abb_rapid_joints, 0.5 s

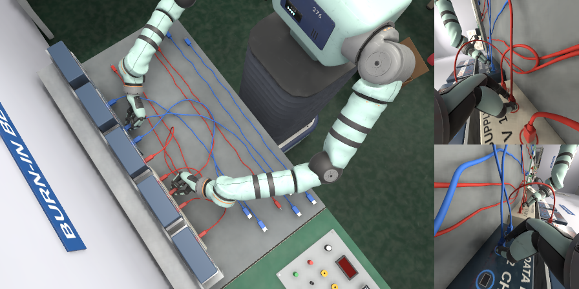R joints 45 31 -37 64 96 -39 -99, 642 -136 47, 77 7 -63, -9 100 0, 2, tips 16 30 103, 13 51 105, 6 38 53. L joints 45 32 -39 66 96 -37 -99, 638 136 47, 78 -7 -62, 9 100 0, 0, tips 14 -30 104, 14 -48 106, 6 -37 53. Torso joints 279. Base. Camera 608 311 1094, -16 -20 -97, -81 58 1
T_ROB_R: MoveAbsJ [45.0,31.2,-37.1,64.3,96.0,-38.5,-99.2], vmax, fine, tool0;
T_ROB_R: g_MoveTo 1.7;
T_ROB_R: Set_thumb [15.7,30.3,103.2];
T_ROB_R: Set_index [13.4,51.2,105.1];
T_ROB_R: Set_middle [5.6,38.1,52.5];
T_ROB_L: MoveAbsJ [44.6,32.4,-38.8,66.1,95.9,-36.6,-99.3], vmax, fine, tool0;
T_ROB_L: g_MoveTo 0.0;
T_ROB_L: Set_thumb [14.2,-30.1,103.7];
T_ROB_L: Set_index [13.8,-48.0,105.6];
T_ROB_L: Set_middle [5.7,-37.3,52.6];
Set_torso [279.4];
Set_base [0.0,0.0,0.0];

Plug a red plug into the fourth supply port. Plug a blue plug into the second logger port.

T_ROB_R: MoveAbsJ [43.6,32.7,-37.6,67.9,93.6,-37.5,-96.3], vmax, fine, tool0;
T_ROB_R: g_MoveTo 6.2;
T_ROB_R: Set_thumb [16.1,27.9,103.3];
T_ROB_R: Set_index [13.0,54.9,105.6];
T_ROB_R: Set_middle [5.6,38.1,52.4];
T_ROB_L: MoveAbsJ [43.3,34.0,-39.4,69.7,93.4,-35.5,-96.1], vmax, fine, tool0;
T_ROB_L: g_MoveTo 4.8;
T_ROB_L: Set_thumb [14.5,-27.0,104.1];
T_ROB_L: Set_index [13.5,-51.3,106.0];
T_ROB_L: Set_middle [5.7,-37.3,52.5];
Set_base [0.6,0.0,0.0];
